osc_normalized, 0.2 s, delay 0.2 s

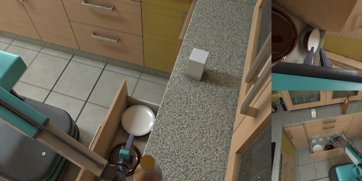R 652 184 162, -14 90 -41, -6 40 91, 26. Camera 925 -249 1457, -24 48 -84, 93 36 -6

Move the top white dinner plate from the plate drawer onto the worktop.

[-0.001, 0.000, -0.080, 0.000, 0.000, 0.000, 0.60]
